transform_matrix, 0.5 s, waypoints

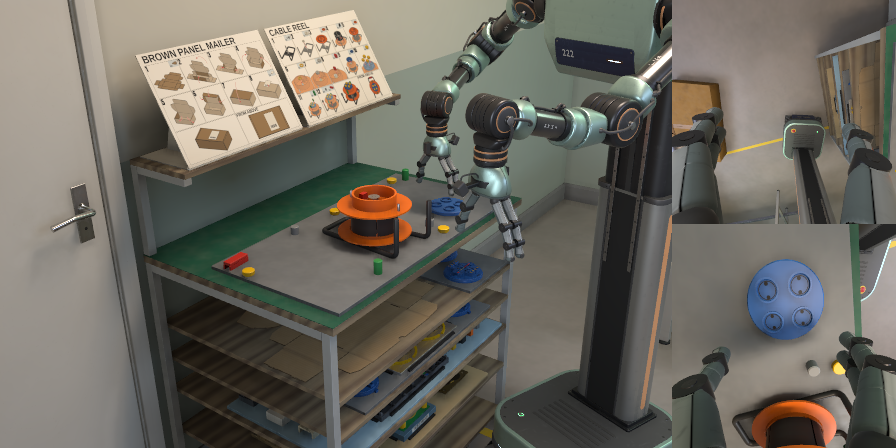R 265 -396 101, -1 1 -100, -13 99 1, 121, tips 0 -70 146, 12 68 147, -12 68 147. L 656 236 270, 0 0 -100, 0 -100 0, 126, tips 0 75 145, 12 -74 147, -12 -74 147. Base. Camera 1537 1170 853, -47 -79 -40, -85 52 -4
right matrix: -0.992 -0.125 -0.006 0.265 -0.125 0.992 0.011 -0.396 0.005 0.011 -1.000 0.101; gripper: 0.121; thumb: 0.000 -0.070 0.146; index: 0.012 0.068 0.147; middle: -0.012 0.068 0.147
left matrix: 1.000 0.001 -0.002 0.656 0.001 -1.000 0.001 0.236 -0.002 -0.001 -1.000 0.270; gripper: 0.126; thumb: 0.000 0.075 0.145; index: 0.012 -0.074 0.147; middle: -0.012 -0.074 0.147
base: 0.000 0.000 0.000

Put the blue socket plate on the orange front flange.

right matrix: -0.974 -0.226 -0.006 0.220 -0.226 0.974 0.001 -0.398 0.005 0.003 -1.000 0.074; gripper: 0.126; thumb: 0.000 -0.075 0.146; index: 0.012 0.074 0.146; middle: -0.012 0.074 0.147
left matrix: 1.000 0.001 -0.002 0.656 0.001 -1.000 0.001 0.236 -0.002 -0.001 -1.000 0.269
